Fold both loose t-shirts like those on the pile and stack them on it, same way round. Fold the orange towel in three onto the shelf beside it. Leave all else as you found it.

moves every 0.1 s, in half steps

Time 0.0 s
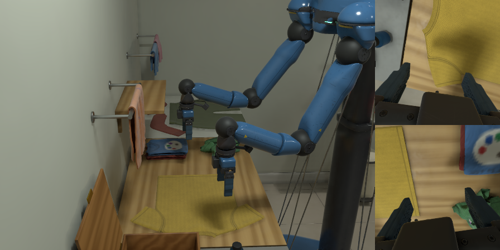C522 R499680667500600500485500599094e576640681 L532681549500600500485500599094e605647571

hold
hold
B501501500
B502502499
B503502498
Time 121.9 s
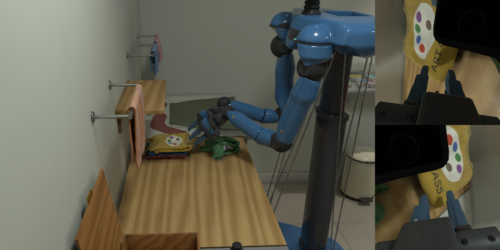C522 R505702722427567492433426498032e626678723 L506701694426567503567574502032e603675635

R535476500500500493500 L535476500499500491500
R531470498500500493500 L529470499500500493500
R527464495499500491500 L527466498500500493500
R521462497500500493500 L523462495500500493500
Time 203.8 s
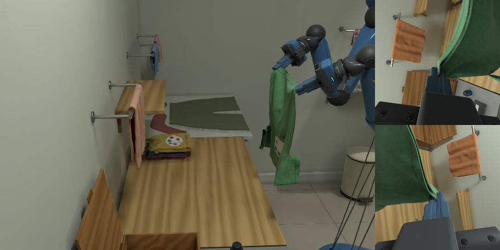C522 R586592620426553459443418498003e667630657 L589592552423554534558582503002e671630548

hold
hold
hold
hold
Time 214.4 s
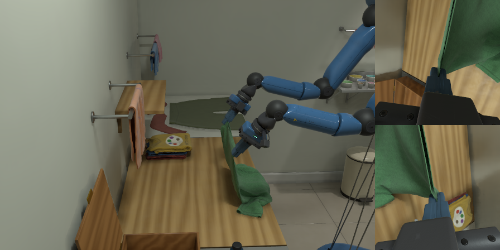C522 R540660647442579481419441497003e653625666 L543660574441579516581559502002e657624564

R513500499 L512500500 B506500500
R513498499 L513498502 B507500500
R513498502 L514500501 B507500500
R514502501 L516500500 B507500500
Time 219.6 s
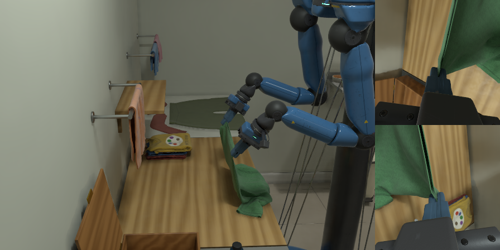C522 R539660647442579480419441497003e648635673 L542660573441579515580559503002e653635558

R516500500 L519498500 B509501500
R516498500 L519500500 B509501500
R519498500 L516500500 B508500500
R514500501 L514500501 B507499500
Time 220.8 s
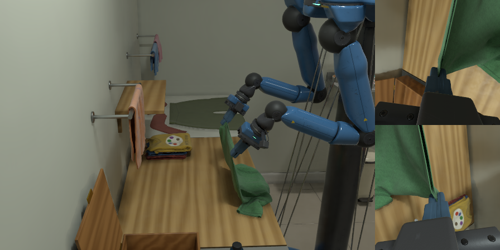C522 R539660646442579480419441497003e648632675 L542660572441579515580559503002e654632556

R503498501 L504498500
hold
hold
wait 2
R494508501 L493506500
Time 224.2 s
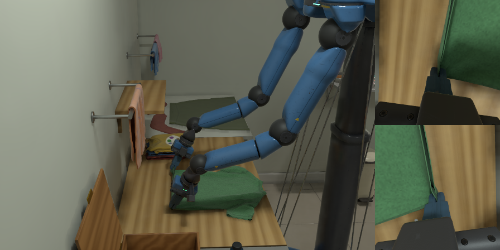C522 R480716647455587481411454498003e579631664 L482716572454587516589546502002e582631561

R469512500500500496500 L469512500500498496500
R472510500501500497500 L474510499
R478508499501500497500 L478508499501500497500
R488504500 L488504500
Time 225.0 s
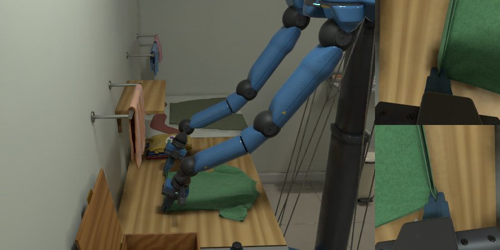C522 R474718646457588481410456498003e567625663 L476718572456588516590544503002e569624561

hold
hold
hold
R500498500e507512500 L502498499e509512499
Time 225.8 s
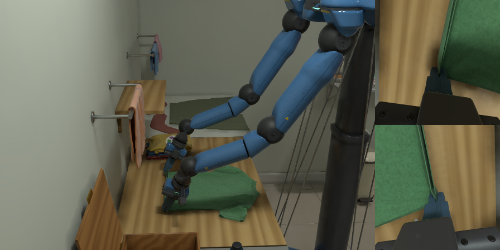C522 R474718646457588481410456498003e570631663 L476718572456589516590544503002e573631561

R500498500e520542502 Le519542500
Re520546502 Le518546499
Re517548501 Le516548500
Re514548501 Le514548501
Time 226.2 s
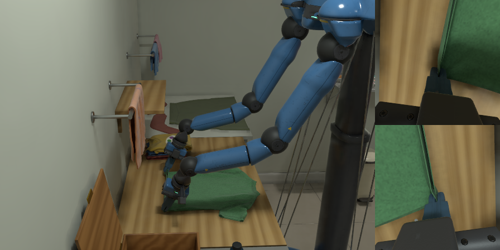C522 R474718647457588481410456498003e575641664 L476718572456588516590544503002e577641561

Re513546502 Le513546499
Re510544501 Le510544501
Re509544499 Le509544499
Re507544500 Le507544500
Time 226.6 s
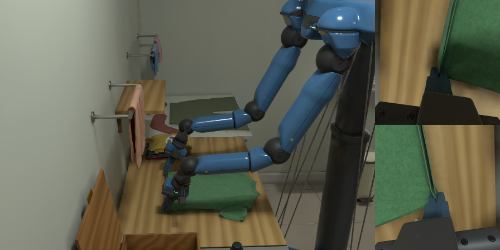C522 R474718646457588481410456498003e577651664 L476718572456588516590544503002e580651560

Re504544500 Le504544500
Re504542500 L500500500e504542500
R500500500e503538501 Le503538501
Re502532499 Le500532500
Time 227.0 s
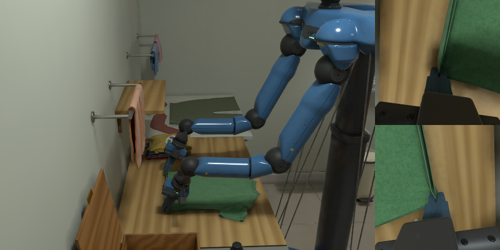C522 R474718646457588481410456498003e578661664 L476718572456588516590544503002e581660560

Re500526500 Le500526500
Re500520500 L500502500e500520500
R500502500e500516500 Le500516500
Re500510500
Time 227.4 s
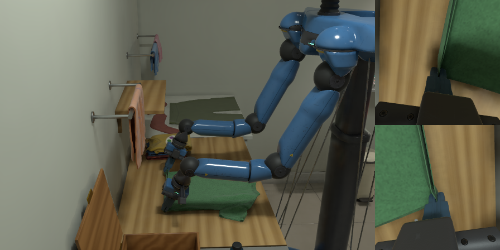C522 R474718646457588481410456498003e578666664 L476718572456588516590544503002e582665560

hold
hold
hold
R497502499503500493514 L497502499497500495514
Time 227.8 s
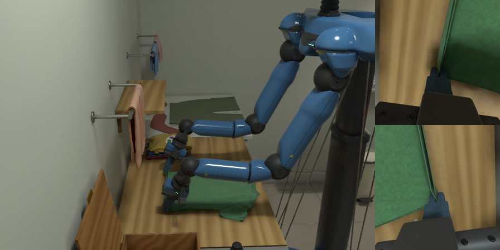C522 R474718647458589482410457498003e578666664 L476718572457589516590543503002e581666560

R495504499505502490510 L496504500494498490510
R493504500506502487500 L491504501493498485500
R493506500508502486516 L493506500493498485516
R492504498508502486500 L493504500493498485500
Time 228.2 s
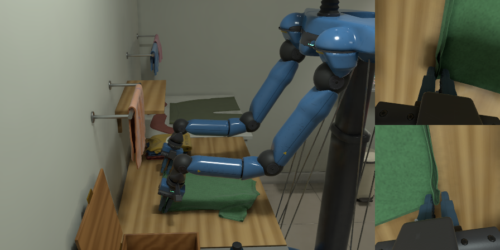C522 R472720646467593487406466497013e572663663 L474720572466593511594534502012e575662562

R493504500508502486509 L493504500493498485512
R494502501508502486500 L493502500493498485500
R496502500506502487500 L496502500494498487500
L498500501496498493500
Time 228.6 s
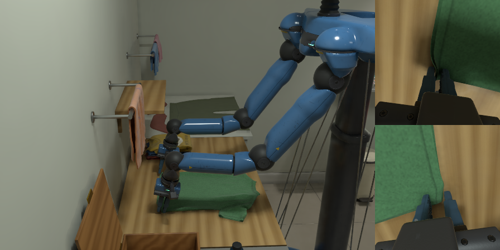C522 R471720646475597492403475497025e564658661 L473720572475597507597525502012e567658563

L499500498
R496500500 L496500498
R488498500 L490498499
R484498500 L484498500
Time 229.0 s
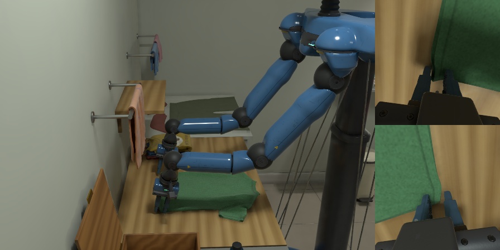C522 R469720646476597492403475497025e563657661 L472720572475597506597524503025e565656563

R483500499 L481500500
R483500499 L484500500
R484500500 L484498500
R484498500 L486500499
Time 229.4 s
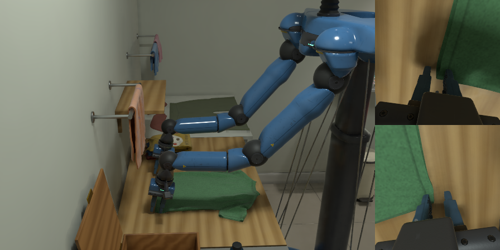C522 R465720646476597492403476497025e558654660 L467720572475597506597524503025e561653563

R488496500 L487496498
R495486499500500504500 L496488500500500504500
R504478500501500509500 L503478501501500509500
R510470501500500512500 L510470501500500512500
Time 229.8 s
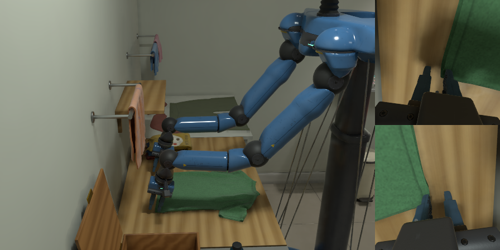C522 R464717646472596492404471497025e559654660 L466717572471596506596529503025e562654563

R512466500499500514500 L512464500499500514500
R509468499499500514500 L510468501499500514500
R507474500499500510500 L507474500500500512500
R503486501500500504500 L503486501
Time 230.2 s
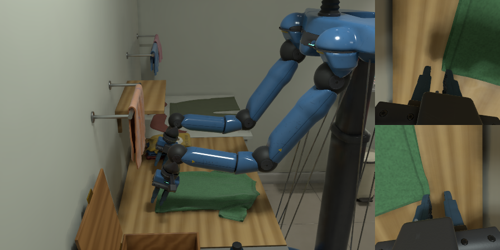C522 R466710646463593492407463497025e567660661 L469710572462592506593538502025e570659563

hold
hold
hold
R505496501498506501535 L507496496502494499535
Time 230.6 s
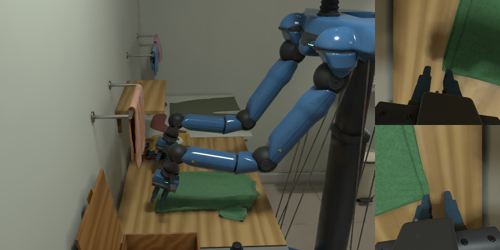C522 R466711646463593492407463498025e567660661 L468710572463593506593537503025e570660563

R513492502496512500500 L513492494503490501500
R517490501495514499500 L517490494504486500500
R518490503496516498500 L519490493504482500500
R522492505496520498500 L523492491506480499500
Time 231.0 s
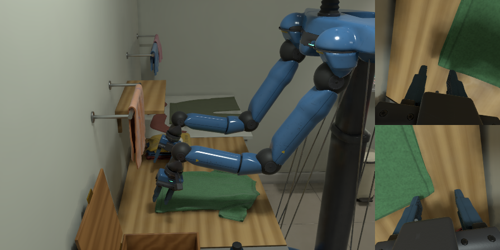C522 R469709647463593493407464508060e570662661 L472709571462592504592537514037e573662563

R526490505495522499500 L525492492506480499500
R532490506493522497500 L532490490505478497500
R535490507492524498500 L536490490508474498500
R540490509492528498500 L541490491508472498500
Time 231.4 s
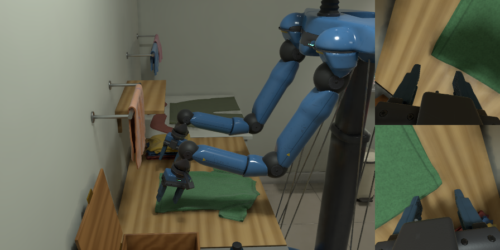C522 R477706648463593495410466529060e576665662 L480706568463593502588534534060e579665562

R545490508492530498500 L545490489508472498500
R546492507492530498500 L548492490508470498500
R550494510492530495500 L551494488510470497500
R555496509491530496500 L555496490510470497500
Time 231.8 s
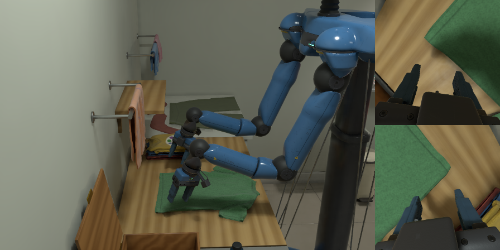C522 R486705650464593497418470548060e584668663 L489705566464593501579530553060e588668561

R557496510491532496500 L557496489508468498500
R560498511491532496500 L559496490508468498500
R562498509491532496500 L562498491510468497500
R565500507492530491500 L563502492509468492500
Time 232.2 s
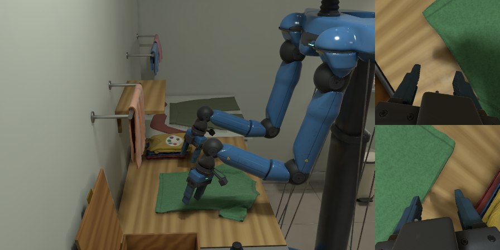C522 R501704653467594499434477571060e595672664 L504704564467594498562523575060e599672561

R568502508492528486500 L566504493509472488500
R569504510493528485500 L568504492508474486500
R569506510493526485500 L569504494508474486500
R571506509493524488500 L570506495508474486500
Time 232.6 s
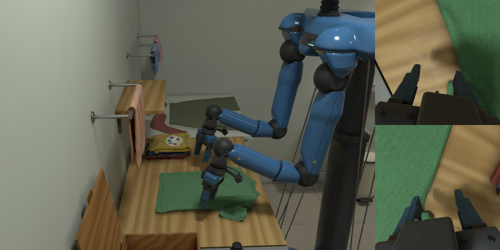C522 R517705655477597500448488585060e604673666 L519705562477597498547513588060e608673560

R571506509493524488500 L570508495508476486500
R568508508494522487500 L565508496507480489500
R562508507496520489500 L561506496505480490500
R555508506494518490500 L554506496505482490500
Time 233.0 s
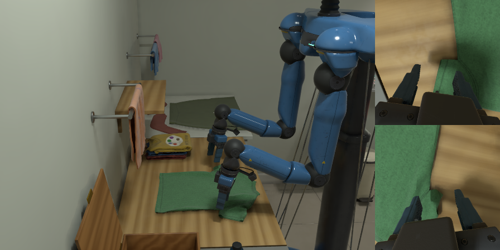C522 R531707656485599499462495593060e614674667 L533707561485599500532505595060e617674560

R551506507495514491500 L547508497505484492500
R544506504496512493500 L544508499505486492500
R537506503498510492500 L537504499503490493500
R521502504500506496500 L521502499
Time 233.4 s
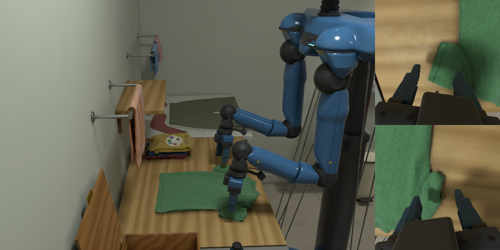C522 R540708657490599497470500595060e622674668 L541708561489599502524501597060e624674559

R505500501
hold
hold
R504500500499504498476
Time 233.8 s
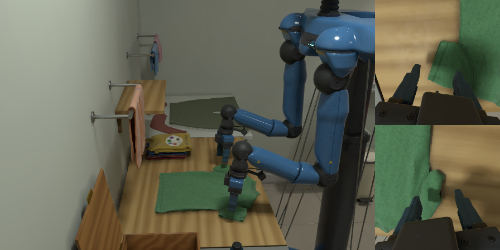C522 R541708657490599497471500596060e622674668 L542708561489599502524501597060e625674559

R512500500498508497500
R514502501497510495500
R516506500497510495500
R517510501496512493500
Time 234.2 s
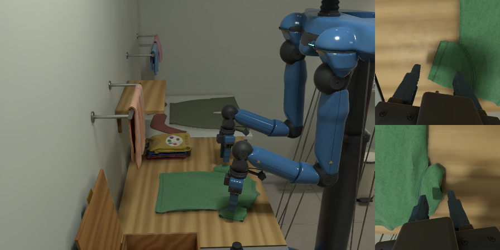C522 R544709657493600496479503598036e624673668 L542708561489599502524501597060e625674559

R517514501496516493500
R516518500496516493500
R513520499496516493500
R509522499496516493500
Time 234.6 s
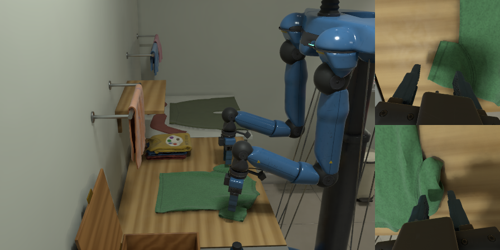C522 R547713657498600493492507599036e625673668 L542708561489599502524501597060e625674559

R506524499496514493500
R503528501
R500532500499502498500
R502532499
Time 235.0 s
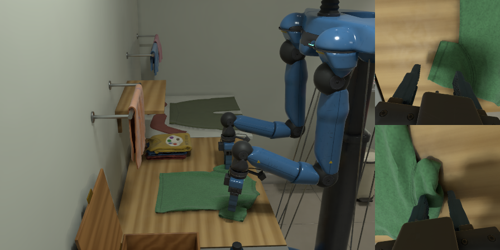C522 R547720657501600491497509600036e626673668 L542708561489599502524501597060e625674559

R500526500
R500514500
R500504500500500500494
R501502497498500501500
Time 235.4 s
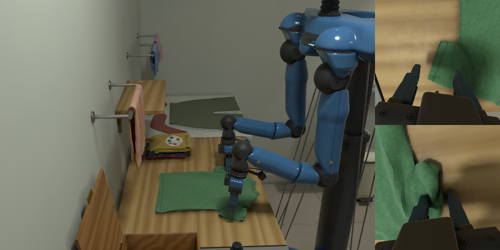C522 R547722657500600491497509600036e626673668 L542708561489599502524501597060e625674559

R501502495498500501488
R500502493497500499500
R500502493497500499489
R500502493
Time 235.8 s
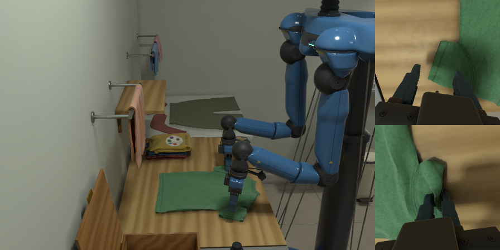C522 R548722656500599489497511599018e627673668 L542708561489599502524501597060e625674559

R500502493500500500492
R500502493
R501502495502500499497
R500502493
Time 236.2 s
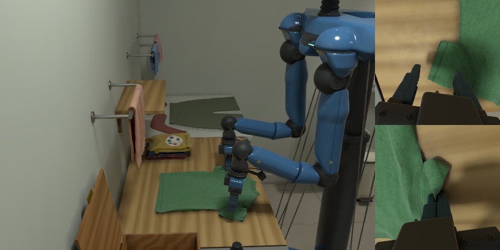C522 R548722654500599490497510599006e626673668 L542708561489599502524501597060e625674559

R500502493500500500495
hold
R501502497
hold
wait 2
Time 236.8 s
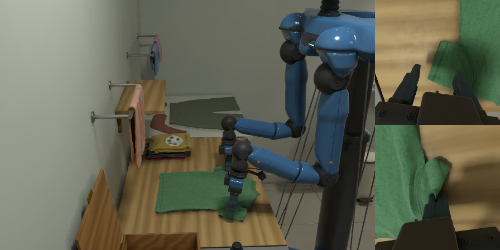C522 R548722653500599489497511599003e626673669 L542708561489599502524501597060e625674559

R500496493503500501500
R501490486505500504500
R501486483506500506500
R500482481506500506500
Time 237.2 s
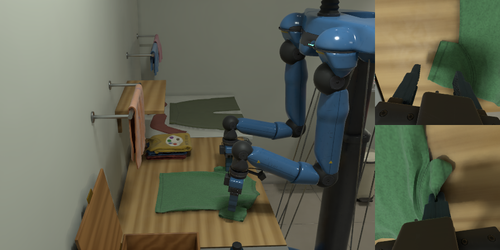C522 R548720651498600493497507600003e627673669 L542708561489599502524501597060e625674559

R499478479507500508500
R500476477507502508500
R502476476507502508500
R501474474508500509500
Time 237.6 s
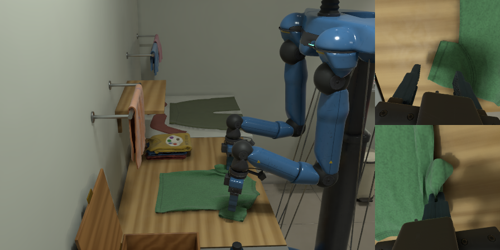C522 R548715646492600498497502600003e627673671 L542708561489599502524501597060e625674559

R502472473508500509500
R501470471510502508500
R500472469510502505500
R500476469509502504500
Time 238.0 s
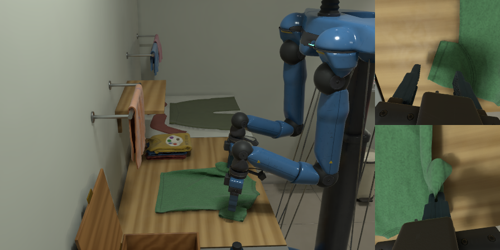C522 R548710640486599504498495600003e624673672 L542708561489599502524501597060e625674559

R501486471510502501500
R501496471511500498500
R500508472511500498500
R501516474511502498500
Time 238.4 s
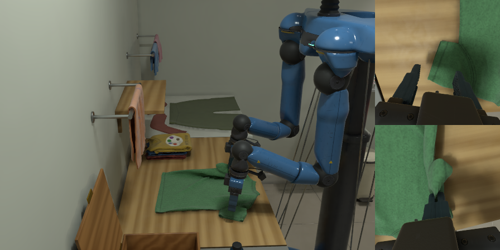C522 R548708633485598513499486599003e619674670 L542708561489599502524501597060e625674559

R502522476511502498500
R502522476509502499500
R500522477508502498500
R500522477508500498500
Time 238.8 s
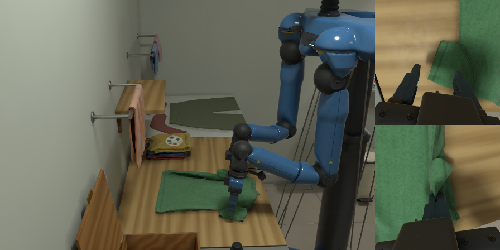C522 R548713628487597521500479598003e615674667 L542708561489599502524501597060e625674559

R501520478508500498500
R500518481509502499500
R501516483508502498500
R502514485506500499500
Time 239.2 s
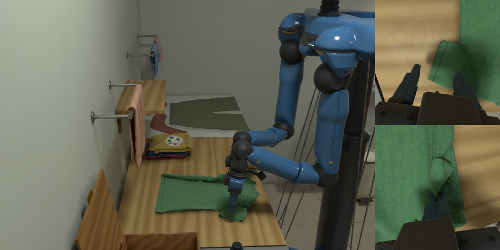C522 R549717623489596527500472596003e611674663 L542708561489599502524501597060e625674559

R501514486504500500500
R500512488504500500500
R500506493
hold
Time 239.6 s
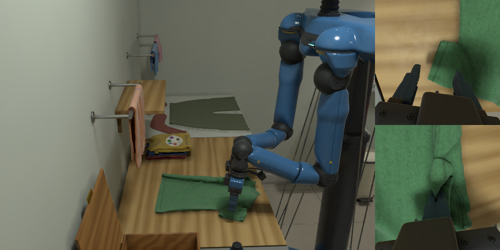C522 R549720621489595530500469595003e609673661 L542708561489599502524501597060e625674559

hold
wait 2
R501502497488500500514
R500502493474498499500
R499502491467496499500
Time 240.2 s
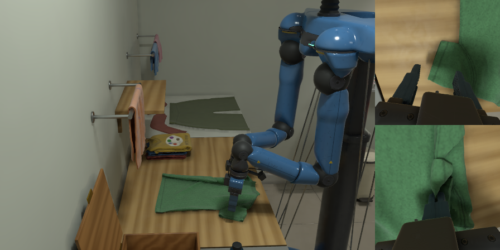C522 R549720620489597521500479598003e611674664 L542708561489599502524501597060e625674559

R501502490464496498522
R501502490465496500500
R499500491469496500500
R500500496481498500500
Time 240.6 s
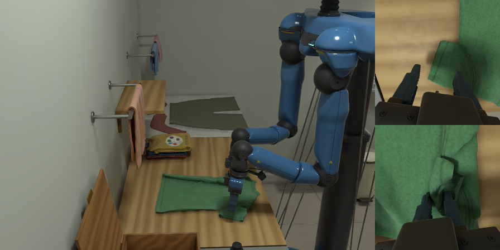C522 R549720618490599495496504600025e617674669 L542708561489599502524501597060e625674559

R501500497
R499500491
R500500484
R502500480
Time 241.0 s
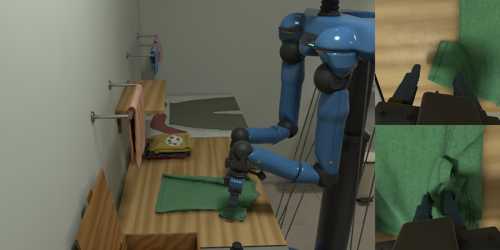C522 R549720616490599492496507600025e617674669 L542708561489599502524501597060e625674559

R501500478
R501500478
R500500477
R501500478
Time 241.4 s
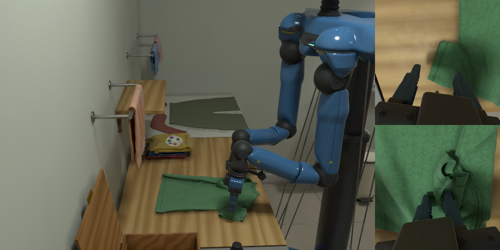C522 R549720611490599493496507600025e615674667 L542708561489599502524501597060e625674559

R501496483502500499500
R500476488510502501500
R499454494519502500500
R501444495522502501500
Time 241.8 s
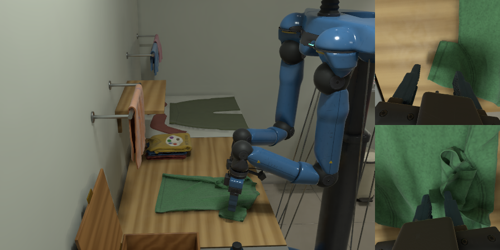C522 R549715608489599500497500600025e611674663 L542708561489599502524501597060e625674559

R501446495522502501500
R501466497513502499500
hold
hold
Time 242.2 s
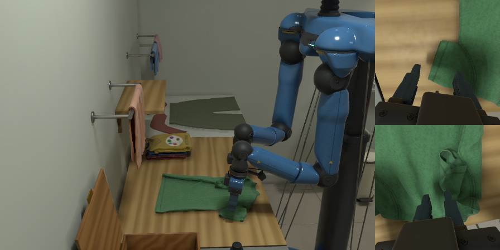C522 R549708608489599510498490599025e607673658 L542708561489599502524501597060e625674559

hold
hold
hold
R499500522498502501496
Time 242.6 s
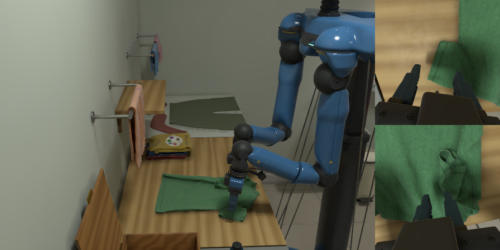C522 R549708608489599510498490599025e607673658 L542708561489599502524501597060e625674559

R497502546497504499492
R499502564496508498500
R498504571493510497488
R499506568493510497500
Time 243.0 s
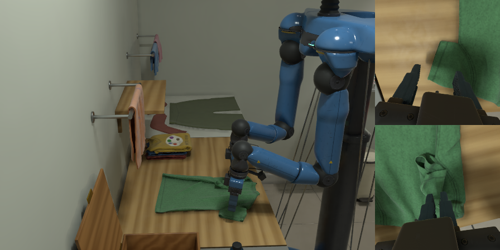C522 R549709620491599507504493600012e613674665 L542708561489599502524501597060e625674559

R499510564493510497488
R499514549493512497500
R499516533493512497500
R499522517495508499500
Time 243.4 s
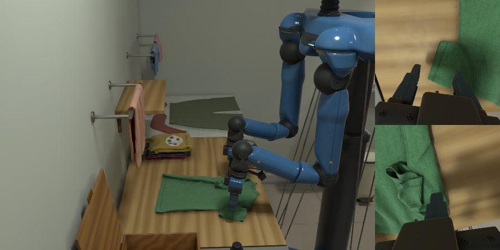C522 R548711632495600502512499599000e618674669 L542708561489599502524501597060e625674559

R500528507497504499500
R501534502500502500500
R502536499
R502532499
